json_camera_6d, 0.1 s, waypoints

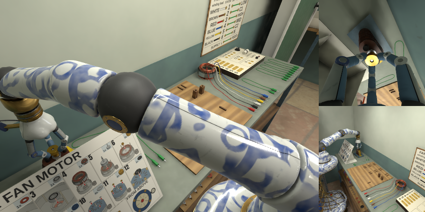R -343 138 579, -1 76 65, 37 -60 71, 27, tips 0 -21 147, 19 12 146, -18 11 146. Base. Camera 632, 0 -76 -65
{"arm": {"position": [-0.343, 0.138, 0.579], "rotation": [-0.928, -0.247, 0.281, 0.374, -0.601, 0.707], "gripper": 0.027, "thumb": [0.000, -0.021, 0.147], "index": [0.019, 0.012, 0.146], "middle": [-0.018, 0.011, 0.146]}, "base": [0.000, 0.000, 0.000]}

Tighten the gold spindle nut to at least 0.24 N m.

{"arm": {"position": [-0.344, 0.137, 0.578], "rotation": [-0.523, -0.555, 0.647, 0.853, -0.332, 0.404], "gripper": 0.012, "thumb": [0.000, -0.011, 0.142], "index": [0.009, 0.003, 0.141], "middle": [-0.006, 0.002, 0.141]}, "base": [0.000, 0.001, 0.000]}
